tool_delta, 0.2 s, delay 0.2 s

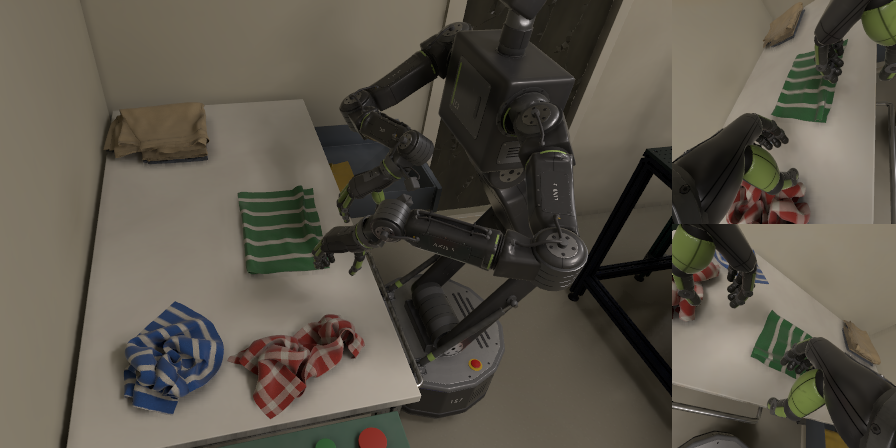R 115 827 961, 0 100 0, -100 0 -5, 54, tips 15 13 124, 21 82 126, 4 81 125, -13 82 122, -27 84 109. L 66 829 796, 1 100 -1, 84 -1 -55, 42, tips 15 -21 124, 21 -77 125, 4 -79 125, -12 -82 122, -28 -84 109. Base. Camera 1759, 4 66 75, 100 -6 0

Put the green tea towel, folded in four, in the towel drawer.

R500500500500500500501t500499500i500498500m500500500r500500500l500500500 L500500500500500500511t499508500i500496500m500498500r500499500l500500500 B500500500
